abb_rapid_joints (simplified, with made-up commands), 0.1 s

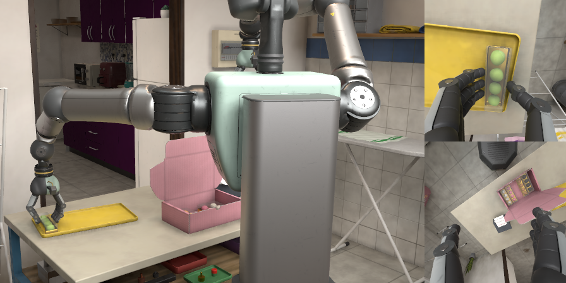R joints 146 7 -128 82 -74 58 64, 538 -73 1303, 0 0 -100, 0 100 0, 126, tips 0 -75 145, 23 74 147, 0 74 147, -23 74 147. L joints 91 59 -122 54 -65 18 20, 522 620 888, -1 0 -100, -37 93 0, 38, tips 0 29 146, 23 -26 147, 0 -26 147, -23 -27 147. Torso joints 800. Base. Camera -1096 357 1484, 96 -18 -21, -18 -98 1
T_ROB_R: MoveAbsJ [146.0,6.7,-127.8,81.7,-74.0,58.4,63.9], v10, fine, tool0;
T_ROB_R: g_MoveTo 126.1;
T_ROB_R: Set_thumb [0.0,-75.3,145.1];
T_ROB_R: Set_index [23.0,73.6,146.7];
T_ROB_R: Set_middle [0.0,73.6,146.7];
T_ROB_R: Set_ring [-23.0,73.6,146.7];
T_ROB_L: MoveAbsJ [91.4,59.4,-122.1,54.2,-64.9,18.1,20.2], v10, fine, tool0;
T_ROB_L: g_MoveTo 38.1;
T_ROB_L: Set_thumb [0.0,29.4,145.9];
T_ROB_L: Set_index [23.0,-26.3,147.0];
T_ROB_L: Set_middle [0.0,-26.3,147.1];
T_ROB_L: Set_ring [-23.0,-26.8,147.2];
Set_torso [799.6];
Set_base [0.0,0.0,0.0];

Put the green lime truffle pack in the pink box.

T_ROB_L: MoveAbsJ [91.7,59.6,-122.0,54.5,-65.1,17.9,20.2], v20, fine, tool0;
T_ROB_L: g_MoveTo 23.0;
T_ROB_L: Set_thumb [0.0,20.4,142.7];
T_ROB_L: Set_index [23.0,-24.6,146.2];
T_ROB_L: Set_middle [0.0,-24.6,146.3];
T_ROB_L: Set_ring [-23.0,-23.7,146.2];
